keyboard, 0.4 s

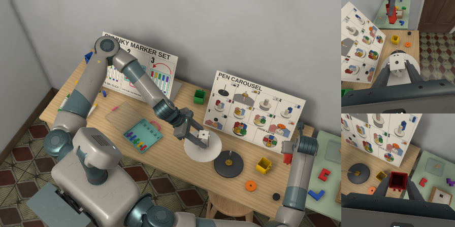R 455 1574 812, 6 92 39, 99 0 -14, 51. L 87 1565 872, 63 76 -13, -19 0 -98, 52. Base. Camera 1775, -3 84 54, 100 4 0

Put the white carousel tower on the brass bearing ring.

R> x10 L> d74 s13 x10
